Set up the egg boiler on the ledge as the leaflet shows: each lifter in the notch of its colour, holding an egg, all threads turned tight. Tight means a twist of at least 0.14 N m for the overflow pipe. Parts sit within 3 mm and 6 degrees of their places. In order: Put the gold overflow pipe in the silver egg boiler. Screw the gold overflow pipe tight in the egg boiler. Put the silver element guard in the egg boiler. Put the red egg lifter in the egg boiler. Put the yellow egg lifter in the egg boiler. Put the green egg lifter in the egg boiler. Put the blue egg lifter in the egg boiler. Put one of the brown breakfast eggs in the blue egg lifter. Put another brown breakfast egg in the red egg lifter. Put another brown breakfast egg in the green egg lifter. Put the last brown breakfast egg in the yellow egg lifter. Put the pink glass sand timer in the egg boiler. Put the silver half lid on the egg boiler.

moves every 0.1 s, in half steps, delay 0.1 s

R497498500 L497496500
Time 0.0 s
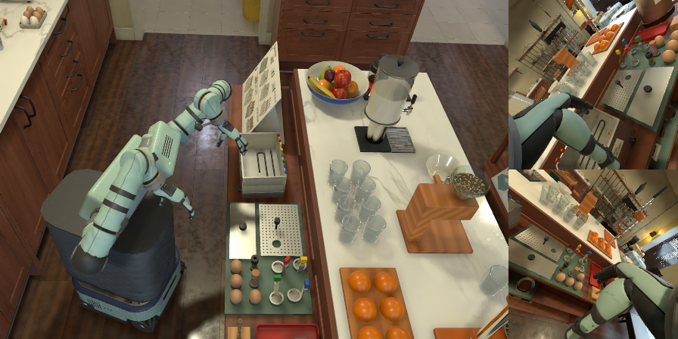C548 R460772452500600500594500466081t513490603i518589604m503590605e406770408 L499792538500600500406500534081t513510603i518411604m503410605e484783611

R496494501 L497494500
R496488501e499492501 L496488501e497492500
R494480503e493482501 L494480503e490480504
R492472503499500499500e487472502 L493472501499500499500e487472507
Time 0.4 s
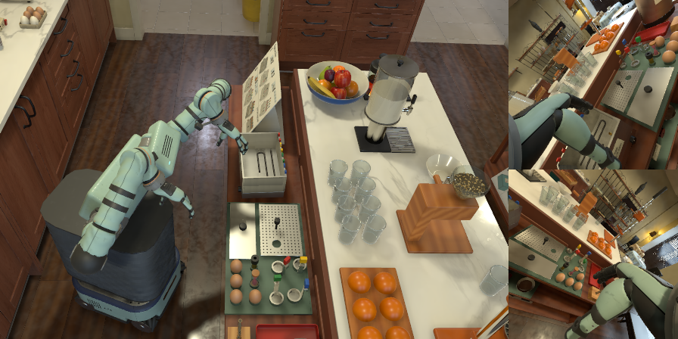C548 R460770452500600500594500466081t513490603i518589604m503590605e405768409 L498790538500600500406500534081t513510603i518411604m503410605e483781612

R493468501e487468502 L493468501e489466506
R496464501e487462502 L496464501e486460506
R497460500501500499500e486456503 L497460500e484454504
R497454500e484452504 L497454500500500497500e484450504
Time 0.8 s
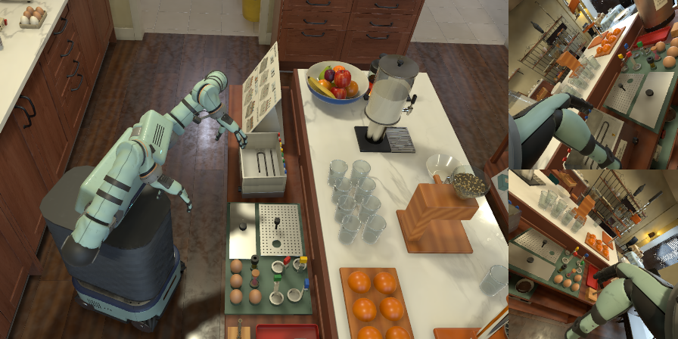C548 R459762453501600500594499466081t513490603i518589604m503590605e401759410 L497782538500600500406500534081t513510603i518411604m503410605e479771613

R497448500e485448507 L496448501e483446503
R497446500499500499500e486446509 L496446501e484446502
R499450501e487448507 L499450501e484448502
R499454501e487452507 L499454501e486450503
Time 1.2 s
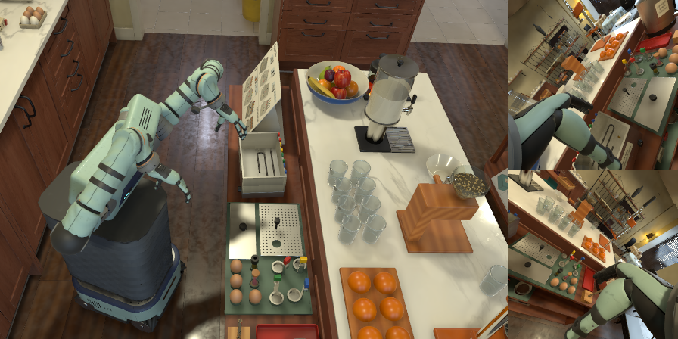C548 R459751453501600499594499466081t513490603i518589604m503590605e397747412 L497771538501600500406501534081t513510603i518411604m503410605e475759614

R497460500e487456504 L497460500e487456502
R499462499e489458503 L499460499e490458501
R499458499e490456504 L499458499e489456500
R497458500e490456504 L499460501e487456502
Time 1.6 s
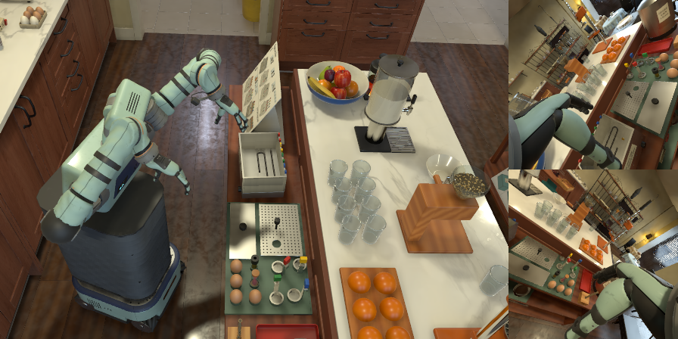C548 R459742453501600499594499466081t513490603i518589604m503590605e393736413 L497762538501600500406501534081t513510603i518411604m503410605e472748615

R497458503e492456506 L497458503e487456502
R499460501e492456506 L499458501e489456500
R500458500e492456506 L497458500e490456499
R499458499e492456506 L497458500e490458499
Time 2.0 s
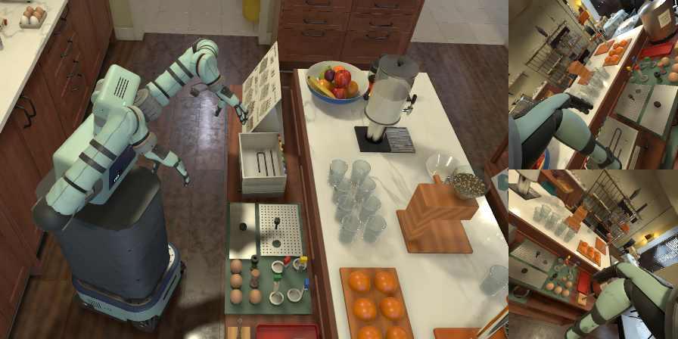C548 R459733453501600500594499466081t513490603i518589604m503590605e391726414 L497753538501600500406501534081t513510603i518411604m503410605e469738615

R497460500e492458506 L497460500e492458500
R497460500e492458506 L497460500e492458500
R499460501e492458506 L500460500e492458500
R499460501e494458506 L500460500e493458499
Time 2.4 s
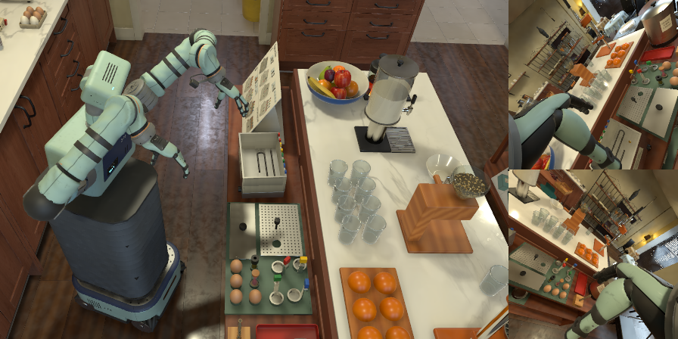C548 R459724453501600500594499466081t513490603i518589604m503590605e388716416 L497745538501600500406501534081t513510603i518411604m503410605e466728615

R500458500e494456506 L499456501500500500500e491458497
R499458499e493456507 L499456501e491456497
R497458500500500500500e494458506 L497460500e493458499
R497456500e496456507 L497458500e493458499
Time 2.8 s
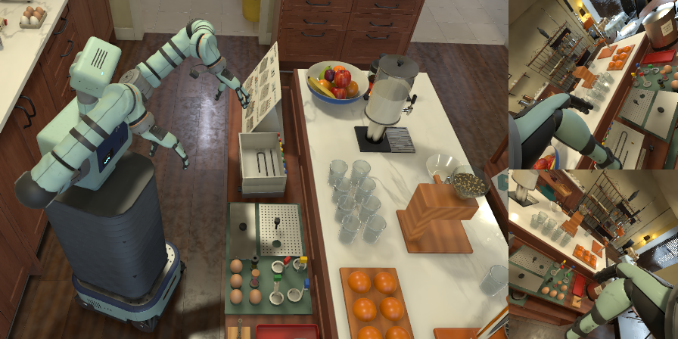C548 R459716453501600500594499466081t513490603i518589604m503590605e387707417 L497736538501600500406501534081t513510603i518411604m503410605e464719615

R500456500e494456506 L500456500e493458499
R500458500e496456507 L500456500e494458497
R499460501e496458504 L497458500e494458497
R497458500e496458504 L497458500500500500500e493458499
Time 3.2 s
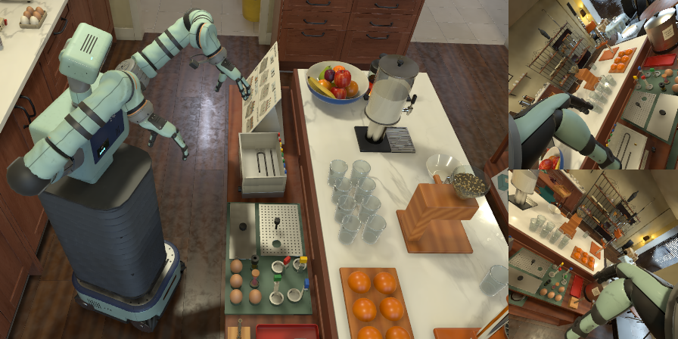C548 R459708453501600500594499466081t513490603i518589604m503590605e386699418 L498728538501600500406501534081t513510603i518411604m503410605e463711615

R499456499e496456507 L499456501e494458497
R499458499e497458506 L499460501e494460497
R499460501e499460504 L499460499e494460497
R499458501e499460504 L499458499e496460496
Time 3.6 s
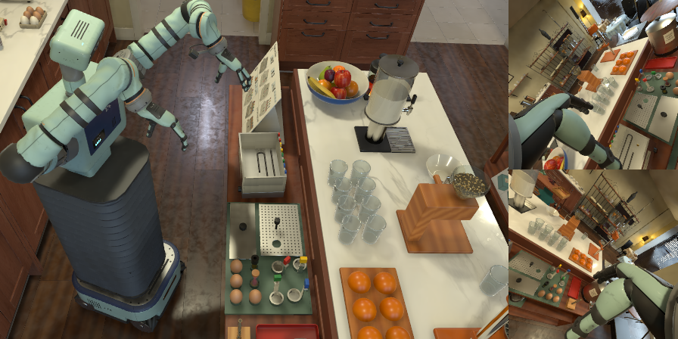C548 R460698452501600500594499466081t513490603i518589604m503590605e384687420 L498718538501600500406501534081t513510603i518411604m503410605e461700615

R499458501501500501500e499458504 L499458501e497460497
R500458500e499456504 L499458501500500500500e496458499
R499456499e497458503 L499456501e497456497
R497458500e497458503 L499458501e497458497
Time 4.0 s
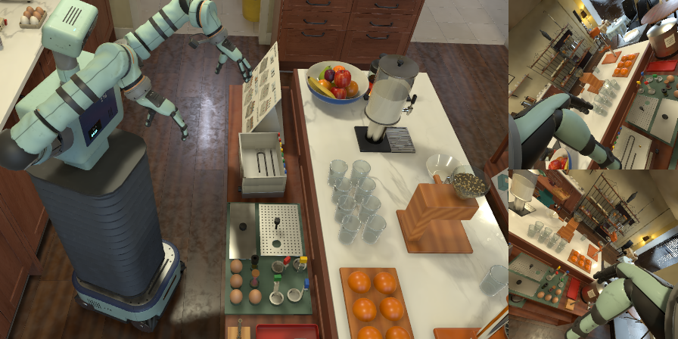C548 R460689452500600500594500466081t513490603i518589604m503590605e383678421 L498709538500600500406501534081t513510603i518411604m503410605e460690615

R497458500e497458503 L497458500e497458497
R500458500e500460503 L499458499e499460496
R500460500e501462501 L499460499e500462497
R499462501e499460501 L499462501e499462499
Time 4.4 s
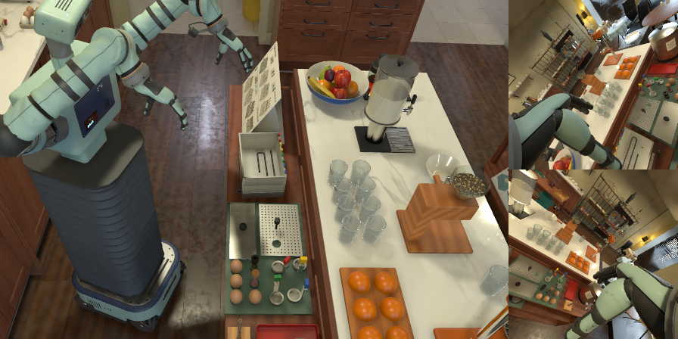C548 R460680452500600500594500466081t513490603i518589604m503590605e383669421 L498701538500600500406500534081t513510603i518411604m503410605e459681614

R497464500e497460500 L499462501500500500500e499460499
R497468500e500464497 L497466500e500462500
R497472500e500468497 L497472500e501468501
R497478500e501478499 L497480500e503478500
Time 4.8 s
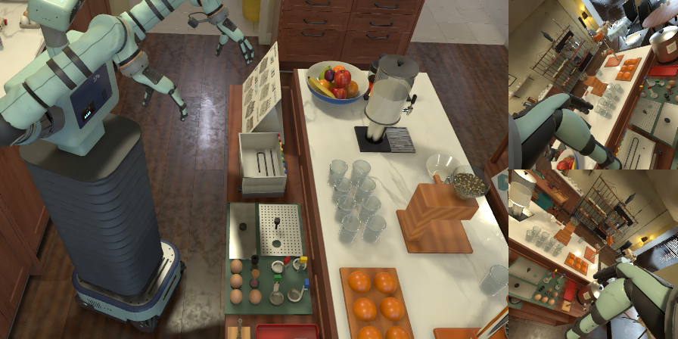C548 R460673452500600500594500466081t513490603i518589604m503590605e382660421 L499694538500600500406500534081t513510603i518411604m503410605e459673615

R497486500e501488501 L497488500e501488499
L499492501
hold
hold
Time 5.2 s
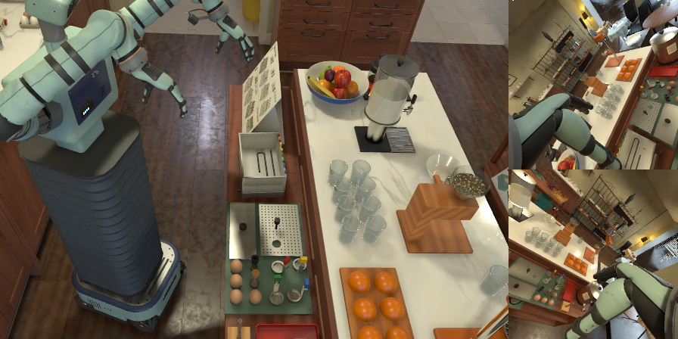C548 R461672452500600500594500466081t513490603i518589604m503590605e382659421 L499693538500600500406500534081t513510603i518411604m503410605e459671615

hold
hold
B501499499
B507496493
B516490483
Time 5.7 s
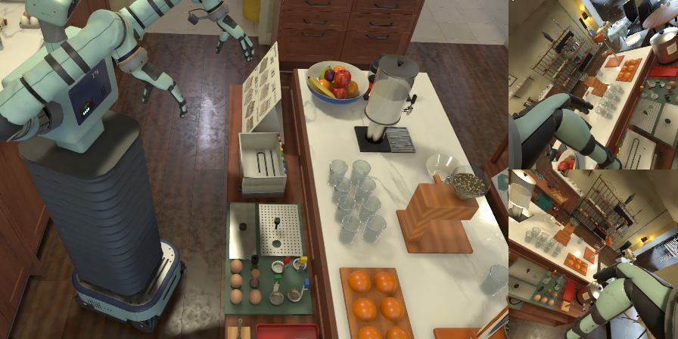C548 R460672452500600500594500466081t513490603i518589604m503590605e382659420 L499692537500600500406501534081t513510603i518411604m503410605e460671613

L503498491501500501500 B525483473
B533478464
B540473456
B546468450
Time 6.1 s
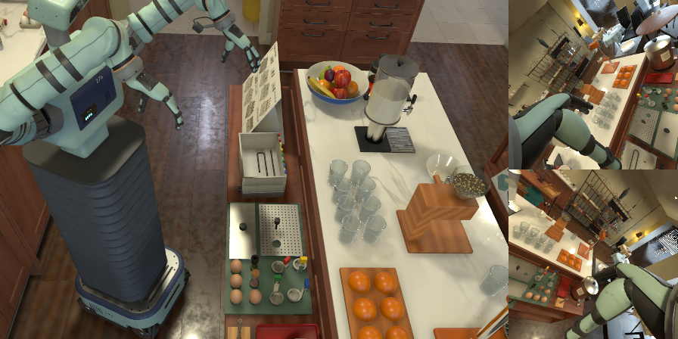C548 R460672433500600500590500457081t513490603i518589604m503590605e380659406 L507692515500600500410500543081t513510603i518411604m503410605e478671588

B550465446
B552464443
B552463442
B552463442
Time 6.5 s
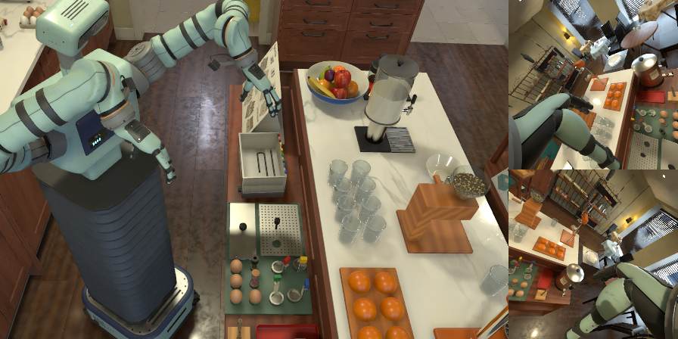C548 R459672395500600500582500443081t513490603i518589604m503590605e373659384 L518693468500600500418500557081t513510603i518411604m503410605e502671547

R490494504 B550465445
B546468450
B541472456
B534477463
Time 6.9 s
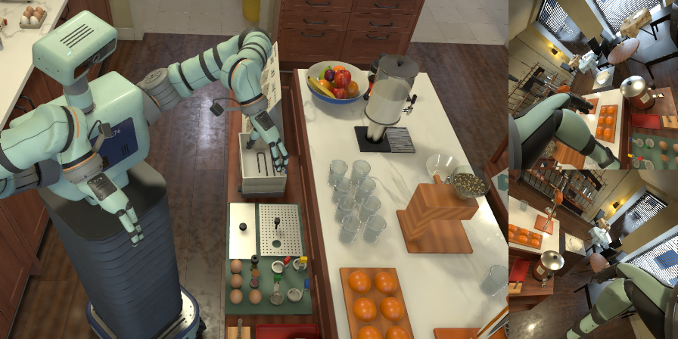C548 R451672365500600500573500431081t513490603i518589604m503590605e366659369 L520693428500600500427500568081t513510603i518411604m503410605e514671516

B526483472
B517489482
L499494518 B508495492
hold
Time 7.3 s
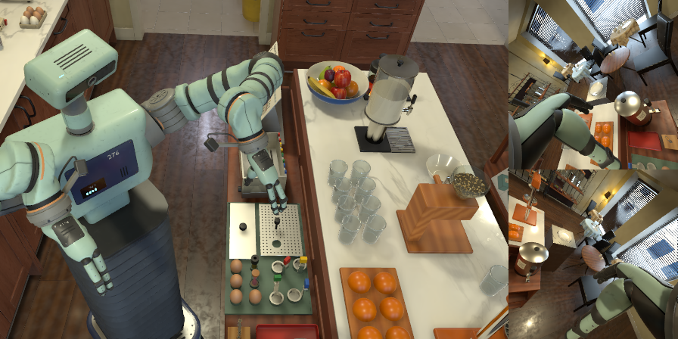C548 R443672345500600501566500425081t513490603i518589604m503590605e359658358 L518693402500600501434499575081t513510603i518411604m503410605e520671491

hold
hold
hold
hold
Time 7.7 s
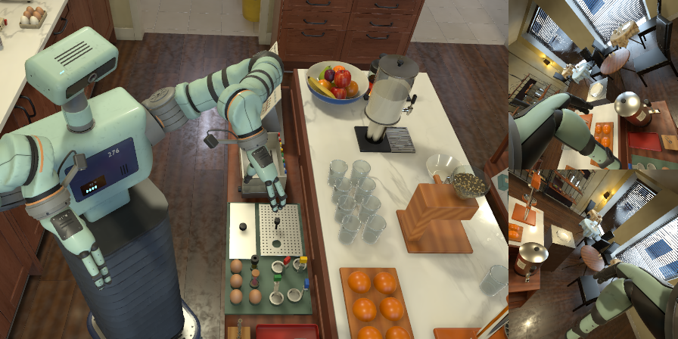C548 R443671349500600500566500425081t513490603i518589604m503590605e360659358 L518692405500600500434500575081t513510603i518411604m503410605e520671490

hold
hold
hold
hold
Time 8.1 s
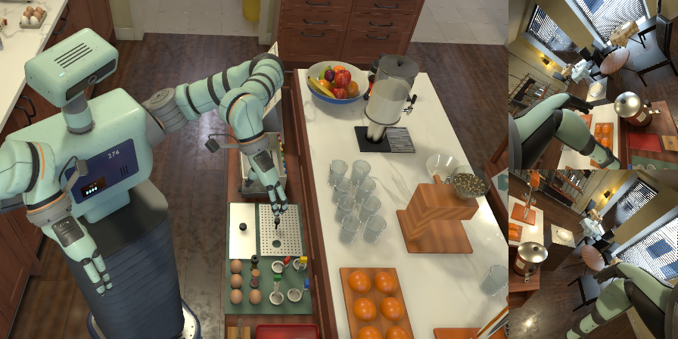C548 R444672346500600500566500425081t513490603i518589604m503590605e360659358 L518693403500600500434500575081t513510603i518411604m503410605e520671490

hold
L499500501500502500500
L497510494503506500500
R500500497 L493522487506510497500e508516483
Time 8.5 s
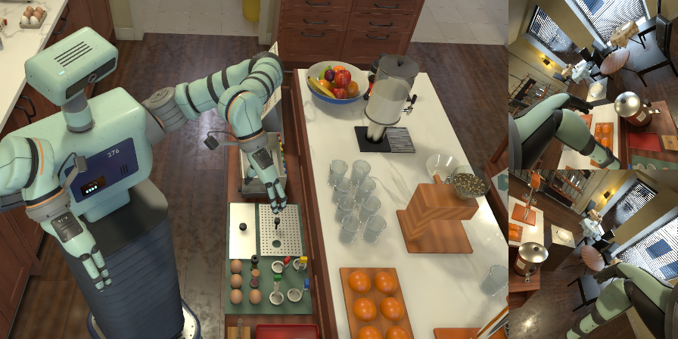C548 R443672348500600500566500425081t513490603i518589604m503590605e360659358 L518693404500600500435500576081t513510603i518411604m503410605e521672490

L489534483508518497500e514528474
L484546479511526497500e518540470
L480560478511532497500e520550466
L476570479511536497500e522566466
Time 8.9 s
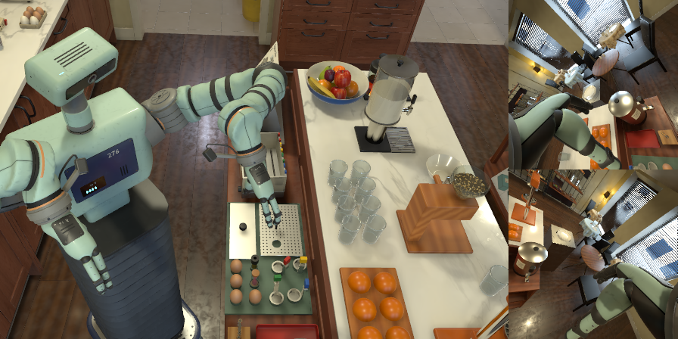C548 R444672347500600500566500425081t513490603i518589604m503590605e360659358 L516702399503600508448495585081t513510603i518411604m503410605e524680484

L474578480510540499500e524582464
L473586482507544501500e521596464
L472592483504546504500e518614473
Re503500500 L472594489501544507500e511630480
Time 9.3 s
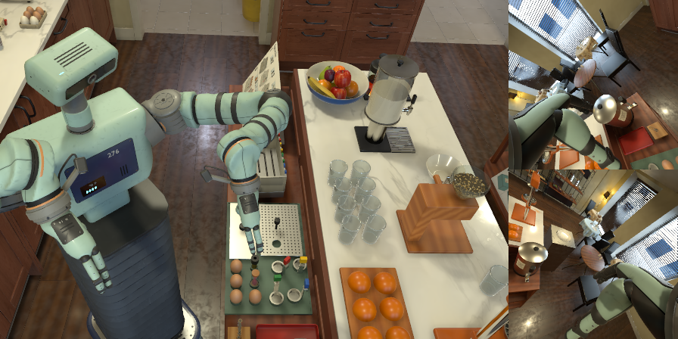C548 R444672347500600500566500425081t513490603i518589604m503590605e360659358 L510721395507599513477489597081t513510603i518411604m503410605e529701476

L476594496496542510500e501640490
R497496503 L483592506490538510500e490648507
L493592516487530510500e476654519
L503592525486522511500e461652531
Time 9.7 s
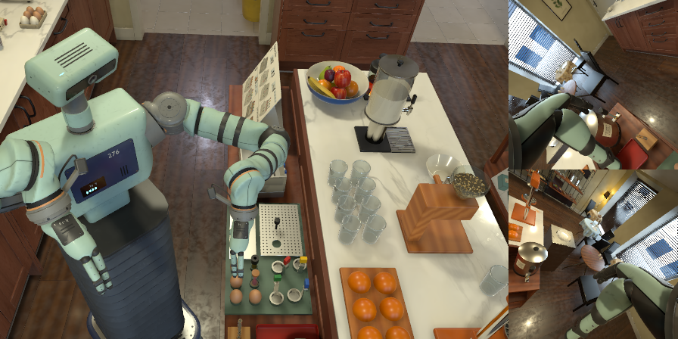C548 R444672347500600500566500425081t513490603i518589604m503590605e360659358 L506740393504600508506492600081t513510603i518411604m503410605e529725476

L514594537485514510500e447646546
L524594549485506507500e433636557
L533596563487498504500e421624566
L537596576492492503500e413606571
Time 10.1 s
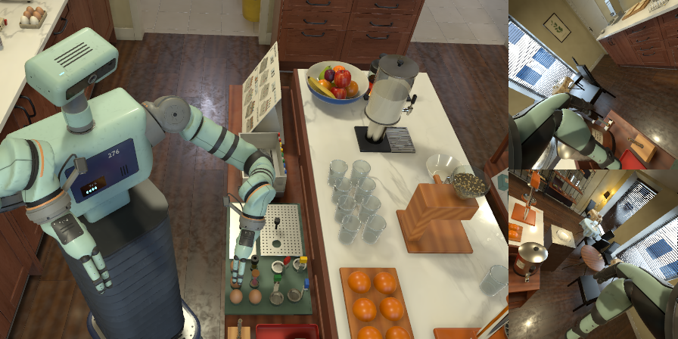C548 R444672347500600500566500425081t513490603i518589604m503590605e360659358 L510763402496600494517506598081t513510603i518411604m503410605e512764490

L538598587496486501500e406588573
L535596599501482499500e404570572
L531588606506482497500e407554569
L522580606507484496500e414538562
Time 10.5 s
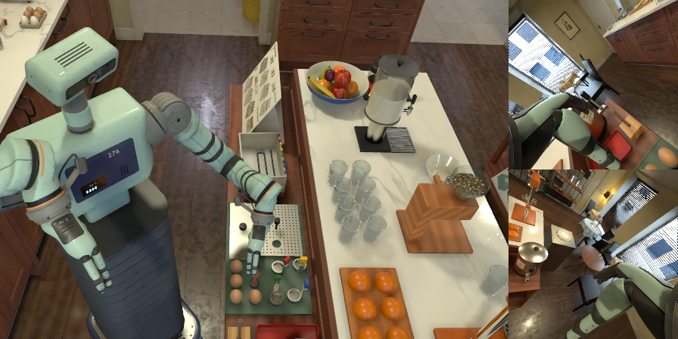C548 R444672347500600500566500425081t513490603i518589604m503590605e360659358 L519785422496599490506510599081t513510603i518411604m503410605e491780506

L515570599510484496500e423526553
L509558590513486496500e435516543
L503544574511490497500e451510533
L500528554508492497500e466506523
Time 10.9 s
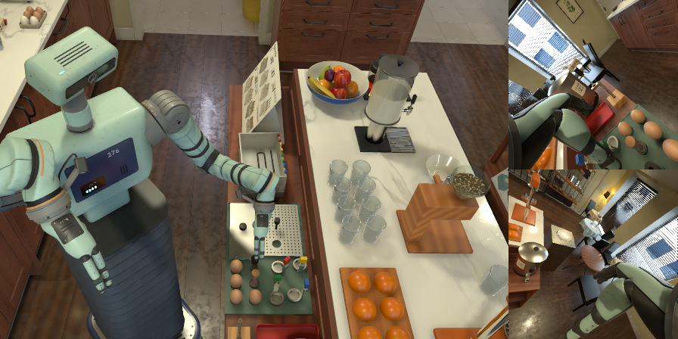C548 R444672347500600500566500425081t513490603i518589604m503590605e360659358 L523800444499600497495503600081t513510603i518411604m503410605e476784517

L500514531507494499500e482502513
L497502511
hold
hold
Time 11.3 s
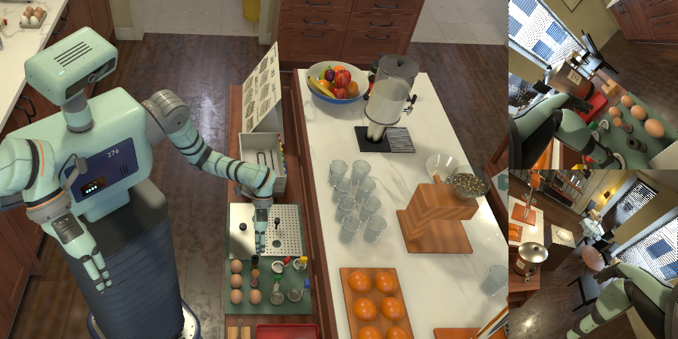C548 R444672347500600500566500425081t513490603i518589604m503590605e360659358 L523803450500600500492500600081t513510603i518411604m503410605e473785519

hold
hold
hold
L497494500
hold
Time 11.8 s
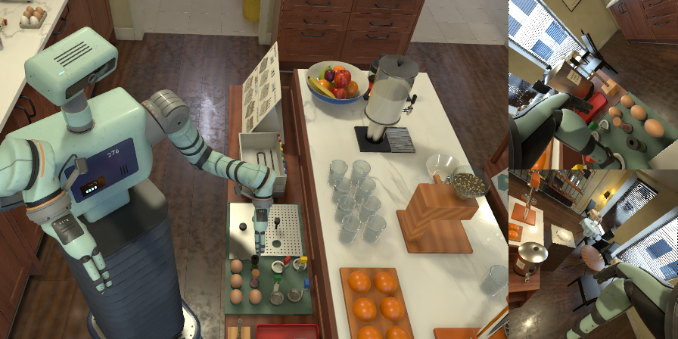C548 R444672347500600500566500425081t513490603i518589604m503590605e360659358 L523803450500600500492500600081t513510603i518411604m503410605e474785519

hold
hold
L499516501t500495501i500505501m500505500
L497540503t500490501i500510501m500511500
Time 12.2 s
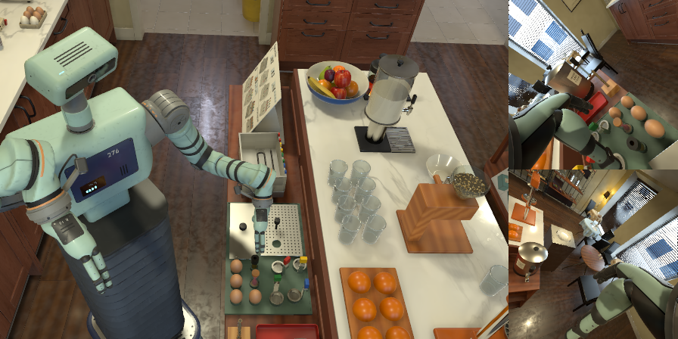C548 R444672347500600500566500425081t513490603i518589604m503590605e360659358 L523804450500600500492500600081t513509604i518412605m503411605e473785518

L497558503t500489501i500512501m500512500e465514485
L499570501t500488500i500512500m500512500e463514481
L497568500t500489500i500511500m500512500e469512483
L497558500t500489500i500510500m500511500e476508485
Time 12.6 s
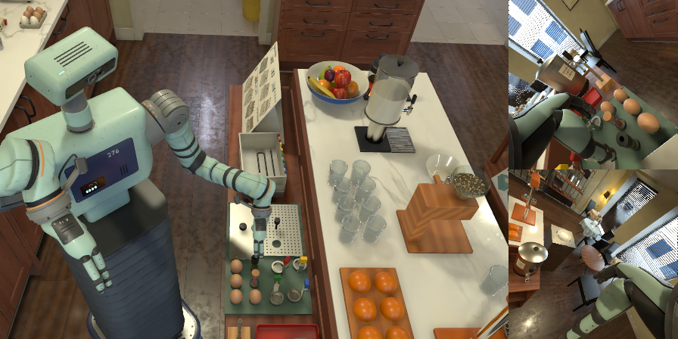C548 R444672347500600500566500425081t513490603i518589604m503590605e360659358 L523817450499600500492500600059t513497605i518426606m504425605e467787516

L499546501t500491500i500505500m500503500
L499534501t500499500i500501500m500501500
L499522501t500499500i500502500m500501500
L499512501t501486498i500511498m500507499
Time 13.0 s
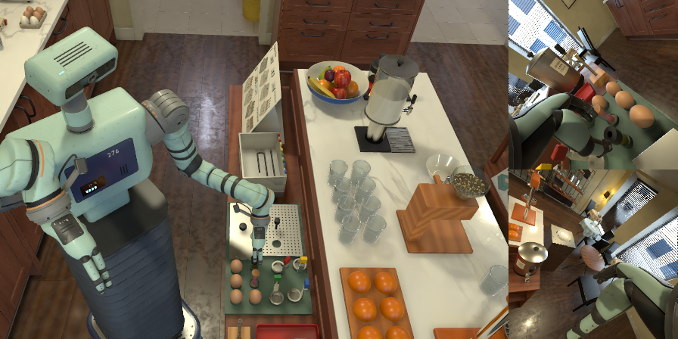C548 R444672347500600500566500425081t513490603i518589604m503590605e360659358 L523828450499600500492500600044t513489605i518433606m504431605e463788513

Lt500499500i500502500m500502500
Lt500490498i500506499m500504499
Lt499505500i500495500m500499500
Li500496500
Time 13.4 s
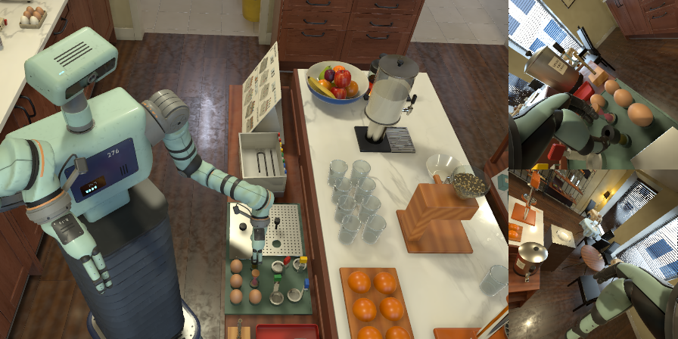C548 R444672347500600500566500425081t513490603i518589604m503590605e360659358 L523829450500600500492500600031t513481604i518439605m504436605e463788513

Lt500506501
hold
L499500501
L499516504
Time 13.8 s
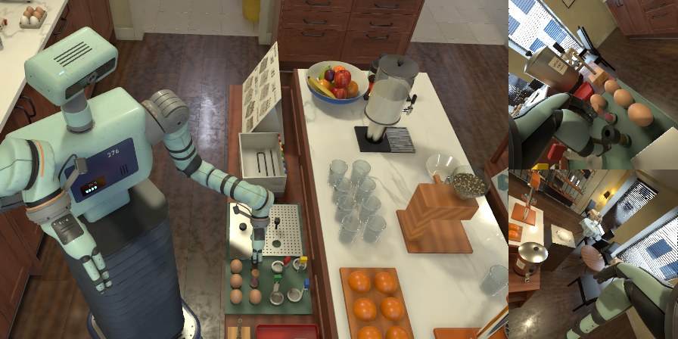C548 R444672347500600500566500425081t513490603i518589604m503590605e360659358 L523829450500600500492500600040t513487605i518434605m504435605e463788513

L499530504e500500506
L499534504e507496513
L500532503e506498508
L500518503
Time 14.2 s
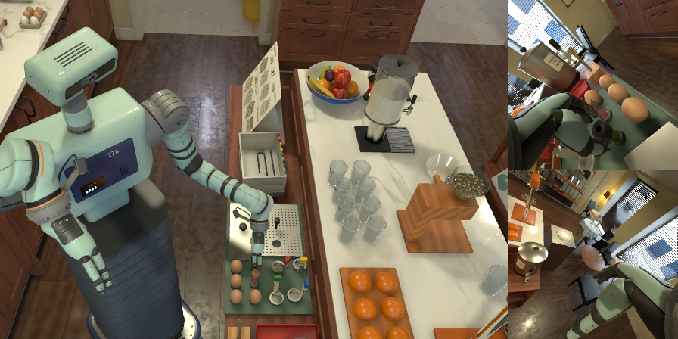C548 R444672347500600500566500425081t513490603i518589604m503590605e360659358 L523837450500600500492500600040t513487605i518434605m504435605e464788514

hold
hold
Lt500496500i500502500m500502500
Lt500494500i500505500m500504500
Lt500494500m500504500
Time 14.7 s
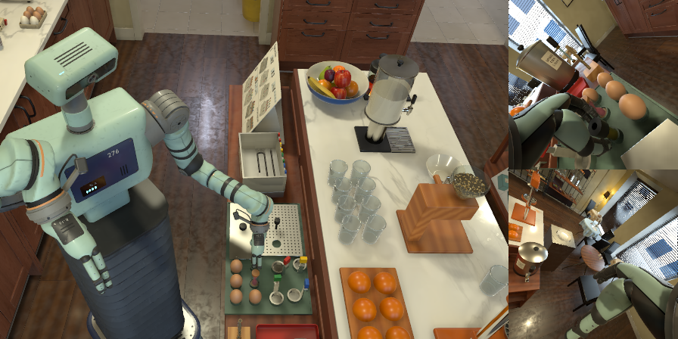C548 R444672347500600500566500425081t513490603i518589604m503590605e360659358 L523837450500600500492500600037t513485605i518435605m504436605e464788514

Lt500495500i500504500m500504500
Lt500496500i500504500m500504500
Lt500496500i500504500m500504500
Lt500496500i500504500m500504500
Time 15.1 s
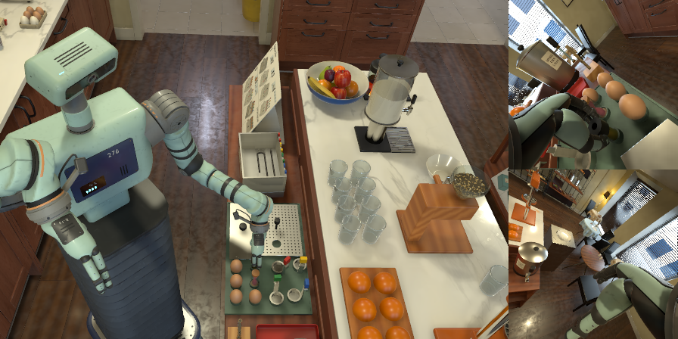C548 R444672347500600500566500425081t513490603i518589604m503590605e360659358 L523837450500600500492500600026t513479605i518441605m504441605e464788514

Lt499500500i500504500m500504500
Lt500501500i500499500m500504500
Lt500498499i500501500m500499500
Lt501491498i500503499m500499500
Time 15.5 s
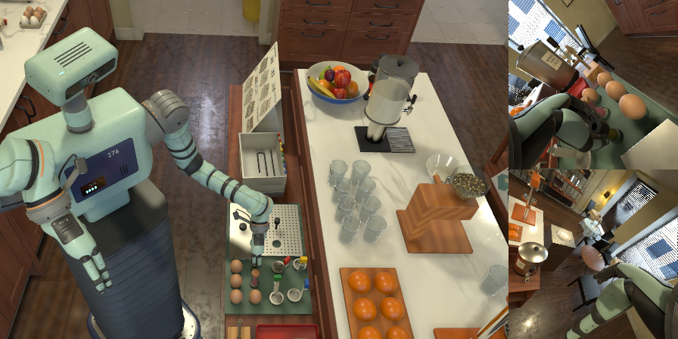C548 R444672347500600500566500425081t513490603i518589604m503590605e360659358 L523837450500600500492500600024t513480605i518442605m504444605e464788514

Lt501487497i500507498m500501499
Lt500491498i500506499
Lt500491498m500504499
Li499506499
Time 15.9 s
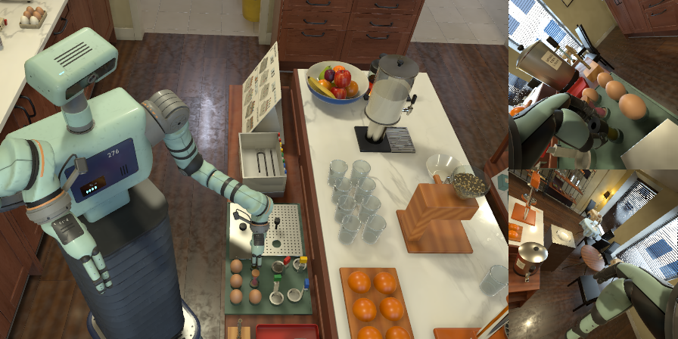C548 R444672347500600500566500425081t513490603i518589604m503590605e360659358 L523837450500600500492500600021t513477604i518443605m504443605e464788514

Lt501491498
hold
L499494501t501490498i500507498
L499472501
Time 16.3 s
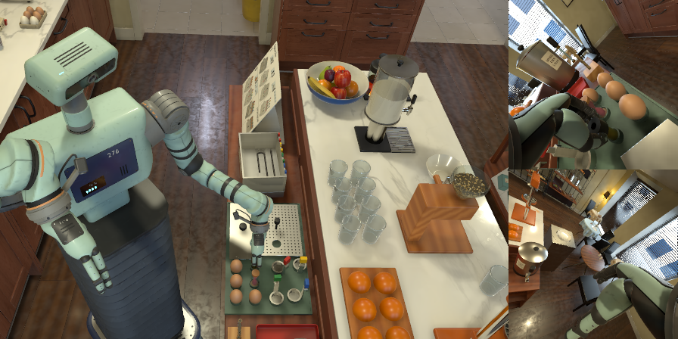C548 R444672347500600500566500425081t513490603i518589604m503590605e360659358 L523837450500600500492500600021t513477604i518443605m503443605e464788514

L499446504t501490497
L499428516500496500500t501489497
L499420533500488500500t501488496i499507498m500504498e496490533
L501434559500478500500t501487497i499508498
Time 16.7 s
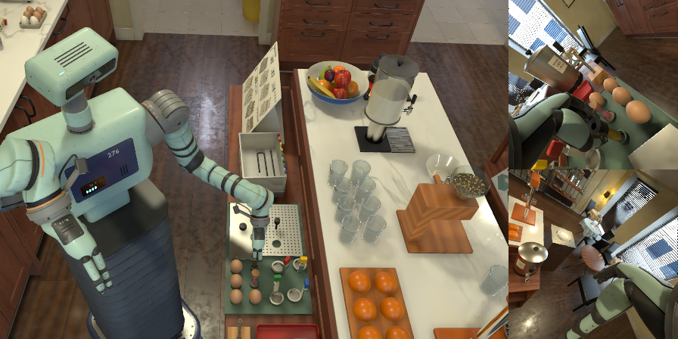C548 R444672347500600500566500425081t513490603i518589604m503590605e360659358 L523825453500600501489499599021t513477604i518443605m503444605e464786520

L501452582499470501500
L501466593499466501500
L502472598500464500500e451484544
L504474599500464500500e449484537
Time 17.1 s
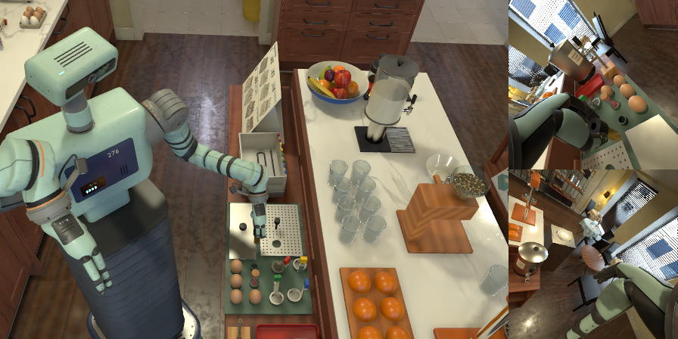C548 R444672347500600500566500425081t513490603i518589604m503590605e360659358 L523816471500600500466500594020t513476605i518443605m503444605e455783531

L504474596500464500500e454480536
L502474595501464499500e455478534
L502476595501466499500e458478529
L504476596501466501500e462478527
